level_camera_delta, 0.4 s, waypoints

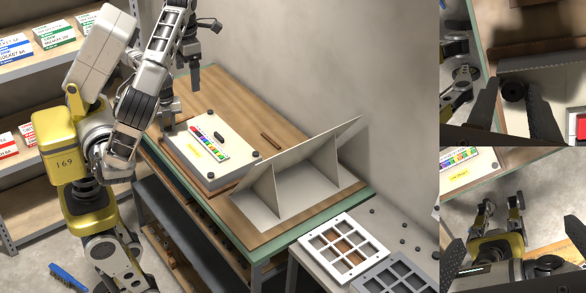R -106 749 1155, 0 100 0, 40 0 -92, 110. L -224 1185 1480, 0 100 0, 98 0 21, 31. Base. Camera 1281, -2 66 76, 100 3 0

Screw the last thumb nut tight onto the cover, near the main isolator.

R500500500 L500500500500516500487
